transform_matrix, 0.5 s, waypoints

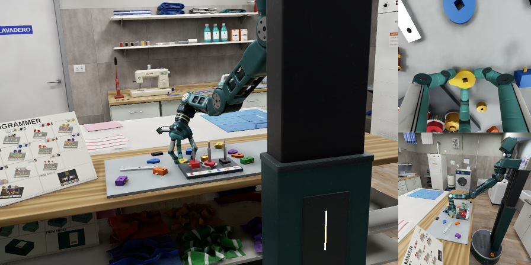R 539 227 27, 1 0 -100, 56 -83 1, 43, tips 0 -29 152, 26 15 153, -26 15 152. Base. Camera -853 415 473, 96 -18 -23, -20 -98 -5
matrix: 0.831 0.557 0.007 0.539 0.557 -0.831 -0.002 0.227 0.005 0.006 -1.000 0.027; gripper: 0.043; thumb: 0.000 -0.029 0.152; index: 0.026 0.015 0.153; middle: -0.026 0.015 0.152
base: 0.000 0.000 0.000

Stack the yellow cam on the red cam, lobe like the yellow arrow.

matrix: 0.853 0.522 0.004 0.534 0.522 -0.853 -0.002 0.224 0.003 0.004 -1.000 0.052; gripper: 0.022; thumb: 0.000 -0.012 0.146; index: 0.004 0.002 0.143; middle: -0.005 0.003 0.143
